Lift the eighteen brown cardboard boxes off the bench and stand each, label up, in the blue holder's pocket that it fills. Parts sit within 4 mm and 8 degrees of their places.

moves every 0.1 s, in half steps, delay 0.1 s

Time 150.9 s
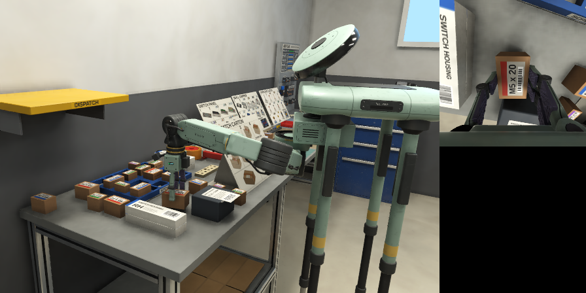C514 R463612538500600500525500597054e538562490

R459434540500482500500
R455458543498474500500
R460478538498466500500
R464488535500464502500
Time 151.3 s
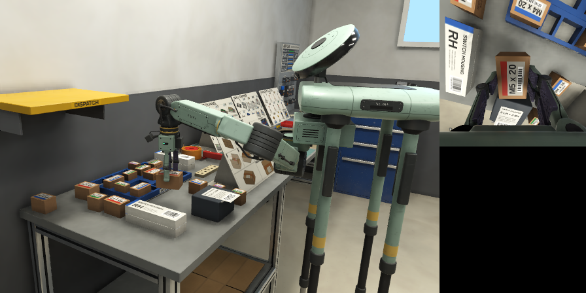C514 R455600546501600499510501599054e528554498

R466492535502464502500e465490527
R464494533500464502500e460506524
R464496533500464500500e456516523
R466498535500462500500e459508528
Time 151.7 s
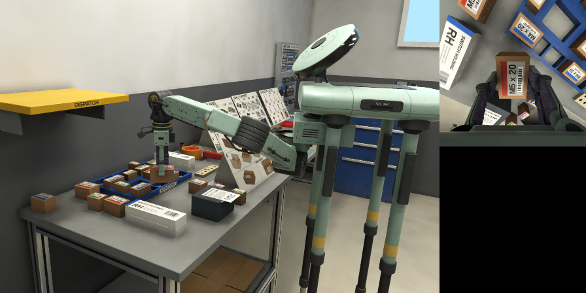C514 R447598553500600500482500598054e519555504

R466498533500464502500
R464498535500464502500
R464498533500462500500
R466498533500464500500
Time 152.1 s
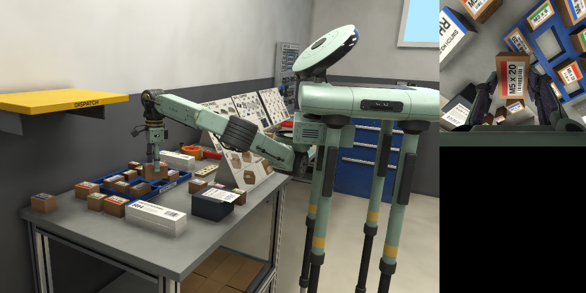C514 R439598561501600500453501588054e512553512

R466498533500464502500e467506531
R464500535500464502500e461520530
R464504533500464500500
R464504533500462500500
